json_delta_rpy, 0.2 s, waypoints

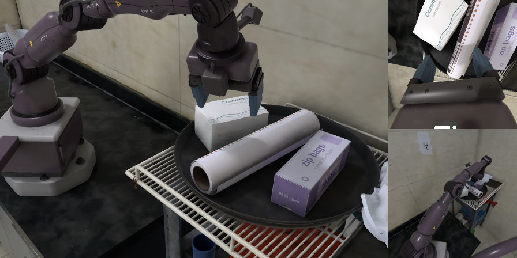R 459 -282 1167, 18 33 -93, 92 -38 4, 80. Camera 409 -832 1447, -1 85 -52, 100 1 0

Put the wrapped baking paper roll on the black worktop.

{"arm": {"position": {"x": 18.0, "y": -15.6, "z": -18.3}, "rotation": {"roll": 4.2, "pitch": -0.3, "yaw": -18.5}}}
